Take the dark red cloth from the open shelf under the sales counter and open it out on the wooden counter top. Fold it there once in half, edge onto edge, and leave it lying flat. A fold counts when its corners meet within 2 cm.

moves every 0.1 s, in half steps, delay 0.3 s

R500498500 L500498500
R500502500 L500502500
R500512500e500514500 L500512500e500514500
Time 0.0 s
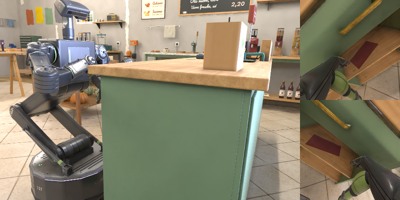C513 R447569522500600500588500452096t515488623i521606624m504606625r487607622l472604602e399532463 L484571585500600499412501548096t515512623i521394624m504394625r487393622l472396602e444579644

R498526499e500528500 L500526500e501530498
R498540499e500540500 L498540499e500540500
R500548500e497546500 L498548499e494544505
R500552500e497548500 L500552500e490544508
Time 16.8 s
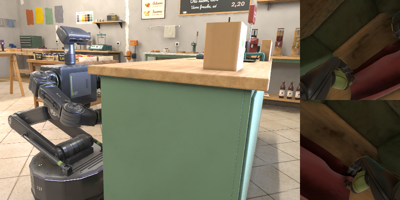C513 R505634505501600500588499452021t514528624i521564624m504565625r488561622l473563609e417572480 L529623558515599492413517547000t516461624i522447626m504447625r487453622l473451610e455612626

R505504496i500501501
R505502496r500499500l500499500
R502494497i500500501
R501482498498500496500e502486494
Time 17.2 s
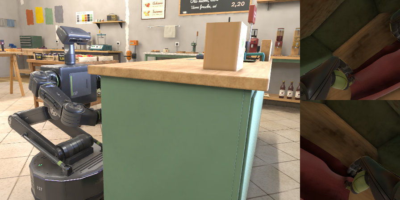C513 R506634505501600500588499452022t514527624i521564624m504564625r488560622l473562609e417572480 L529623558515599492413517547000t516461624i522447626m504447625r487453622l473451610e455612626

R501478498t501501500r500499500l500499500
Ri501502500m500501500r500501500l500501500
Rt500488500i501514500m500513500r500516500l498518500
Rt500481500i500520500m500518500r500524500l500521501
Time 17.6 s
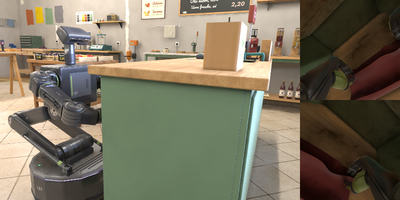C513 R507632504502600499588498452022t515528624i520564625m504565626r488560622l473561609e418571480 L529623558515599492413517547000t516461624i522447626m504447625r487453622l473451610e455612626

Rt500483500i500517500m500517500l500517500
Rl502509499
Rr500505499l501507499
Rl500505500
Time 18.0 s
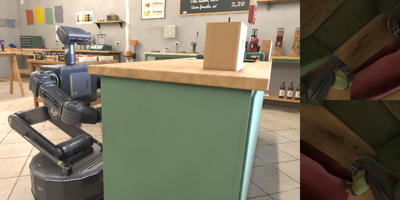C513 R507631504502600499588498452048t515515625i521579626m504578626r488577622l472579610e418570480 L529623558515599492413517547000t516461624i522447626m504447625r487453622l473451610e455612626

R497494500500500497500l500503500
R499480502494500488500
R503464502488502479500
R520462499487502476500
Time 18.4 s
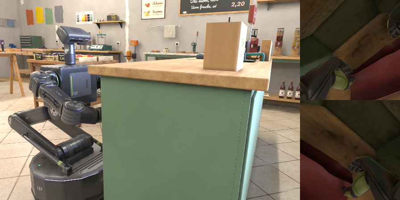C513 R507631504502600499588498452060t515509624i521584626m504584626r488584621l473587609e418570480 L529623558515599492413517547000t516461624i522447626m504447625r487453622l473451610e455612626

R539472496489500478500
R553490491491500484500
R554508489494500488500
R547522489496500492500
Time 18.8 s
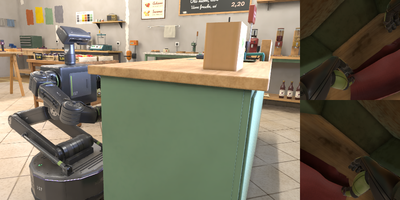C513 R510624504516598491586482453060t515509624i521584626m504584626r488585621l473587609e417569478 L529623558515599492413517547000t516461624i522447626m504447625r487453622l473451610e455612626

R536530491
R519520497500500497500
hold
hold
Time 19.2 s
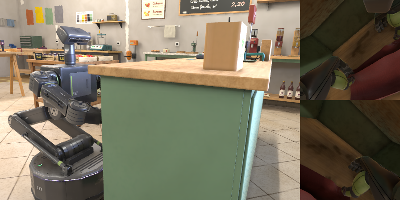C513 R521627502523596487585473454060t515509624i521584626m504584626r488585621l473587609e421571485 L529623558515599492413517547000t516461624i522447626m504447625r487453622l473451610e455612626

hold
R498506499
R497514500
R497514500e500502503
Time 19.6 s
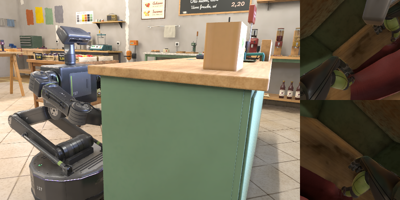C513 R523629502524596487584473454060t515509624i521584626m504584626r488585621l473587609e422573487 L529623558515599492413517547000t516461624i522447626m504447625r487453622l473451610e455612626

R497510500
R501506498
R504506498
R512506494
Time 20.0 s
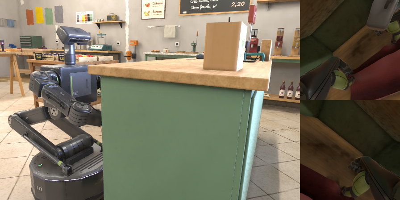C513 R523631502524596487584472454060t515509624i521584626m504584626r488585621l473587609e422573488 L529623558515599492413517547000t516461624i522447626m504447625r487453622l473451610e455612626

R519506491
R521506490
R520506492
hold
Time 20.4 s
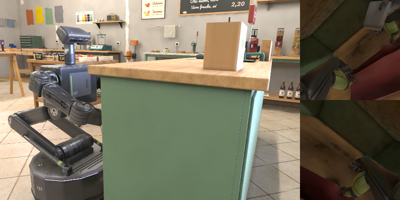C513 R525631501524596487585473454060t515509624i521584626m504584626r488585621l473587609e423573489 L529623558515599492413517547000t516461624i522447626m504447625r487453622l473451610e455612626

R504506498
hold
Rt501501501
L497498500
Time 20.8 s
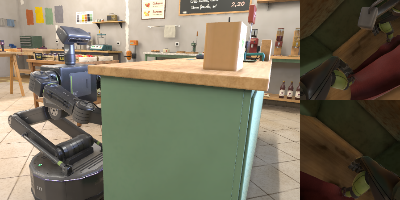C513 R528631500523596487585473454061t514509624i521584626m504584626r488585621l473587609e425572492 L529623558515599492413517547000t516461624i522447626m504447625r487453622l473451610e455612626

Rt502502501 L485500507
Rt502502500 L474502513500500497500
L469504517
L469504517
L469504517
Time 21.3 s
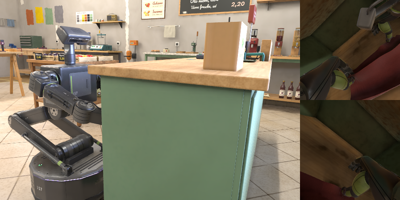C513 R528631500524596487585473454061t514509625i521584626m504584626r488585621l473587609e426572492 L527623559515599492413517547000t516461624i522447626m504447625r487453622l473451610e454613627

L470502515498500499500
L480502511
hold
Rt502500500
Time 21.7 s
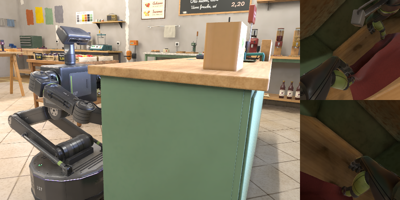C513 R528631500524596487585473454059t515510624i521584626m504584626r488585621l473587609e426573492 L521624562516598491414519547000t516461624i522447626m504447625r487453622l473451610e449615632

hold
R498502499t501501500m500499500r500496500l500496500
R492486501500496500500t501505500i500498500m500498500r500494500l500494500
R483470507502490504500t500501500i500501500m500499500r500498500l500498500
R462466512503484507500i500499500r500502500l500502500 L498496499
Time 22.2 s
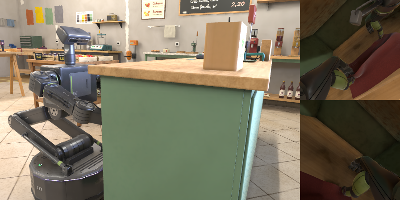C513 R528631500524596487585473454059t515510624i521584626m504584626r488585621l473587609e425573492 L518624564517598491414519547000t516461624i522447626m504447625r487453622l473451610e446616634

R443478522505478511500e467482443
R436496521505478513500e468484448
R440508519506480516500
R445520520506482519500
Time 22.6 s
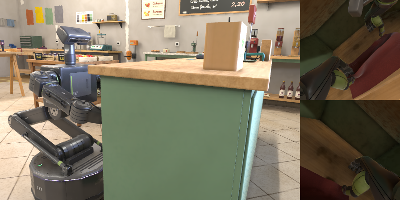C513 R524627502521597490588476459056t515512624i521584626m504583626r488582621l473584609e423571486 L519624564517598491414519547000t516461624i522447626m504447625r487453622l473451610e446616633

R451522517506484519500
R469514513504490512500
R488504504
R497498500502498501500
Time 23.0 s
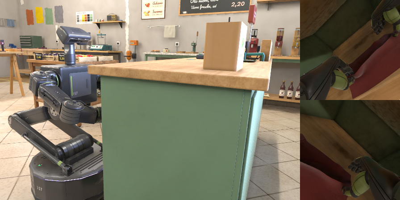C513 R511629506511599496595488472057t515511624i521583626m504583626r488584621l473585609e417569478 L518624564517598491414519547000t516461624i522447626m504447625r487453622l473451610e446616633

hold
hold
R500502500500500503500
R502508501501500506500
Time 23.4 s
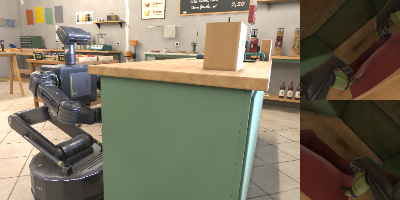C513 R507631508506600498597494477057t515511624i521583626m504583626r488584621l473585609e415569476 L519624564517598491414519547000t516461624i522447626m504447625r488453622l473451610e447616633

R502512501503500507500
R500512500501500506500
R500506500500500503500
hold
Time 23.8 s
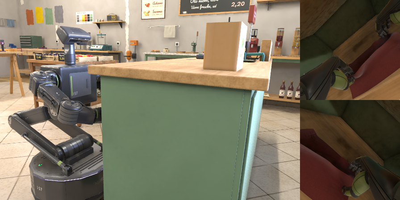C513 R507632508504600499597496477057t515511624i521583626m504583626r488584621l473585609e416569477 L518624564517598491414519547000t516461624i522447626m504447625r487453622l473451610e447616633

hold
R494502501t500507500i500493500m500493500r500493500l500494500
R490502503t500512500i500488500m500488500r500488500l500489500
R489502502t500512500i500488500m500488500r500488500l500489500
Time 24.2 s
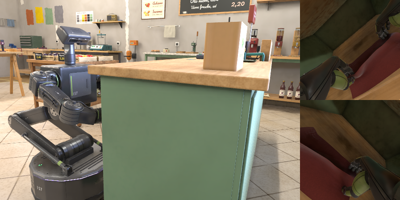C513 R508633508501600500597499477057t515511624i521583626m504583625r488584621l473585609e417569478 L518624564517598491414519547000t516461624i522447626m504447625r487453622l473451610e446616633

R490502500t500511500i500487500m500488500r500488500l500490500
R492502501t500510500i500487500m500488500r500489500l500489500
R492502501t500510500i500493500m500490500r500490500l500490500
R492502501t500506500i500493499m500495500r500495500l500495500
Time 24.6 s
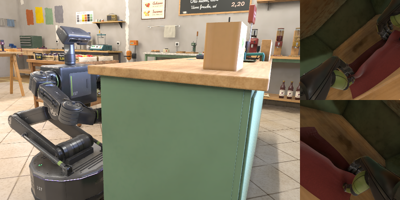C513 R506633508501600500597499477036t515521624i521572626m504572625r488572621l473574610e416569477 L518624564517598491414519547000t516461624i522447626m504447625r488453622l473451610e446616633

R492502501t500505500m500497500r500497500l500497500
R492500501t500502499i500497499m500499500r500495500l500495500
R492500501t501514496i500492498m500495499r500494500l500493500
R493500500t503525490i499486495m500492497r500494500
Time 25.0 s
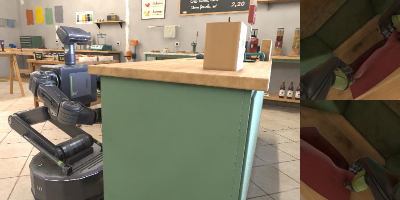C513 R505633508501600500597499477019t515529625i521563626m504562625r488562621l472564610e416569477 L518624564517598491414519547000t516461624i522447626m504447625r488453622l473451610e446616633

R493500500t503526490i499485495m500492497e498496496
R492500501t501517493i499490496l500498500e500496497
R493500503t501510497i500493498m500497499r500498500e500496497
R494500501t500506498i500494498l500498500
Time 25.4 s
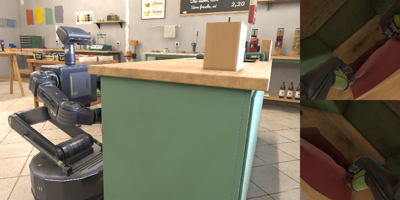C513 R504633509501600500597499477004t516539622i521557624m504558625r488557622l472558610e415570476 L518624564517598491414519547000t516461624i522447626m504447625r487453622l473451610e446616633

Rt500502500i500495499m500498500r500498500
Rt499500500i500496499r500498500l500498500
Rt499498501i500497500m500499500
Rt499498501i500498500
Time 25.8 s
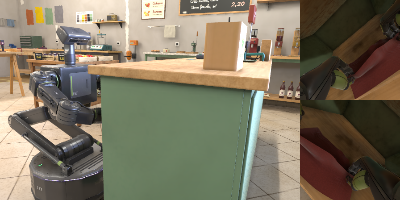C513 R503633509501600500597499477000t517542622i521557624m504557624r488554622l472556610e415569475 L518624564517598491414519547000t516461624i522447626m504447625r487453622l473451610e446616633

Rt499497501i500499500
Rr500499500l500499500
hold
Rt499498500
Rt499498501
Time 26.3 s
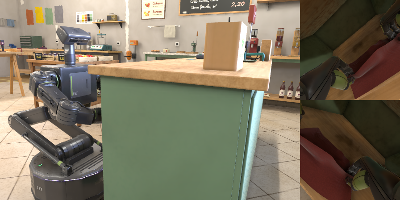C513 R503633509501600500597499477002t516538623i521556625m504556625r488552622l472554610e414569475 L518624564517598491414519547000t516461624i522447626m504447625r488453622l473451610e447616633

Rt500501500i500498500m500499500
Rt500506499i500496499m500498500
R497498500t501509497i500495498
Rm500497499r500499500l501499500
R497492500500502497500i499495498
R494484501497504490500i499495499
R492476501496506485500t500507498
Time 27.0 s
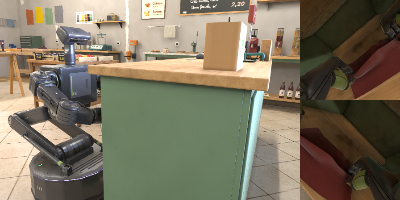C513 R503633509501600500597499477001t516539623i521554625m504555625r488551622l472553610e414569475 L518624564517598491414519547000t516461624i522447626m504447625r487453622l473451610e447616633

R492472501495506482500
R490470503495506482500
R490470503495508482500t500508497i500495498r500499500l500499500
R493474503496506485500
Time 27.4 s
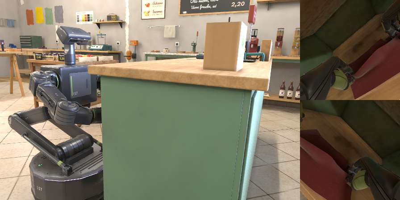C513 R502631509507600498596493474000t516539623i521554625m504554624r488550622l473552610e413569474 L518624564517598491414519547000t516461624i522447626m504447625r488453622l473451610e447616633

R497484500
R497494500
hold
hold
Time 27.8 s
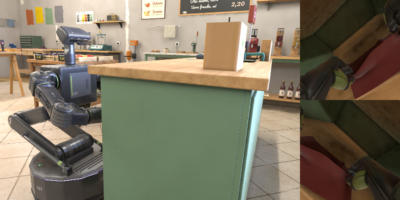C513 R501626510518598495594481471000t516539623i521554625m504554624r488550622l473552610e410570471 L518624564517598491414519547000t516461624i522447626m504447625r487453622l473451610e447616633

hold
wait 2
R469490513496508495500 L485484511497502493500
R441480525494516488500 L468472521494502488500
R427474532495518487500e485514494 L460468526493500485500
